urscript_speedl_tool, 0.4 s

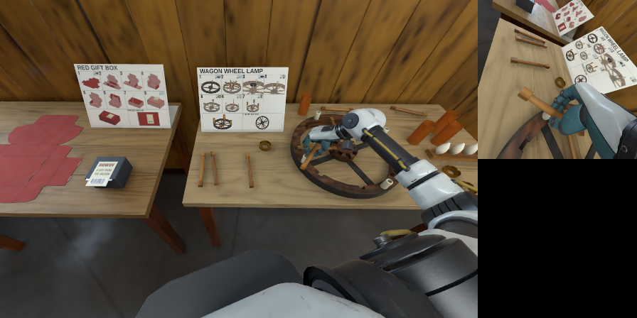R 285 576 490, 0 100 0, -82 0 57, 13, tips 15 33 124, 23 61 125, 6 61 125, -10 41 57, -21 41 52. Base. Camera 1503, 0 78 62, 100 0 0

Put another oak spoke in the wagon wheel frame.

speedl(in_tool([-0.139, -0.147, 0.058, 0.02, -0.01, 0.34]), a=5)
rq_move(255)
set_thumb([0.000, 0.000, 0.000])
set_index([0.000, 0.000, 0.000])
set_middle([0.000, 0.000, 0.000])
set_ring([0.001, 0.004, -0.002])
set_little([0.000, 0.000, 0.000])
set_base([0.000, 0.000, 0.000])
